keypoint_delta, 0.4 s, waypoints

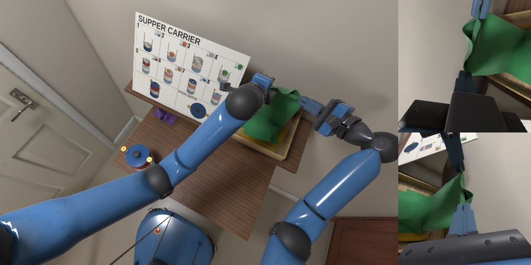R 336 510 331, -46 36 81, 27 -81 52, 2. L 221 504 385, 51 55 66, -26 83 -49, 2. Base. Camera 1037, 2 92 40, 100 -2 0

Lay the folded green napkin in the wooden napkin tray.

R526559536494493501495484503 L532553532482504510484496514 B500500500
